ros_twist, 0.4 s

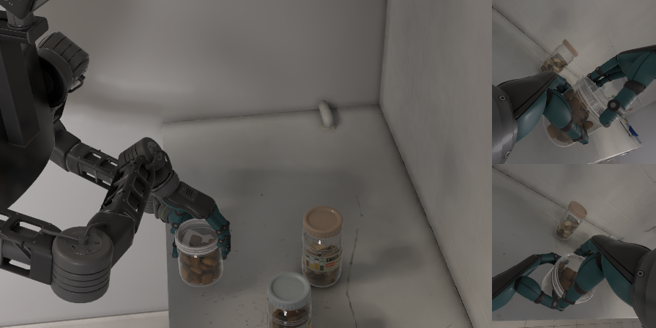R 399 131 158, 0 0 -100, 99 14 0, 96, tips 14 -10 124, 22 103 125, 4 102 126, -13 99 122. L 398 131 103, 44 -89 -14, -90 -45 1, 91, tips 13 9 123, 20 -97 125, 3 -97 125, -13 -96 121. Base. Camera 981 -1034 1349, -29 73 -61, 94 35 -3

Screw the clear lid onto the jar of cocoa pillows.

right_twist: {linear: {x: 0.008, y: 0.000, z: -0.010}, angular: {x: 0.01, y: -0.01, z: -1.25}}
right_gripper: {position: 0.082}
right_thumb: {thumb_x: 0.001, thumb_y: 0.003, thumb_z: 0.000}
right_index: {index_x: 0.000, index_y: 0.000, index_z: 0.000}
right_middle: {middle_x: 0.000, middle_y: 0.000, middle_z: 0.000}
right_ring: {ring_x: 0.000, ring_y: 0.000, ring_z: 0.000}
left_twist: {linear: {x: 0.000, y: 0.000, z: 0.000}, angular: {x: 0.00, y: 0.00, z: 0.00}}
left_gripper: {position: 0.076}
left_thumb: {thumb_x: 0.000, thumb_y: 0.000, thumb_z: 0.000}
left_index: {index_x: 0.000, index_y: 0.000, index_z: 0.000}
left_middle: {middle_x: 0.000, middle_y: 0.000, middle_z: 0.000}
left_ring: {ring_x: 0.000, ring_y: 0.000, ring_z: 0.000}
cmd_vel: {linear: {x: 0.000, y: 0.000}, angular: {z: 0.000}}
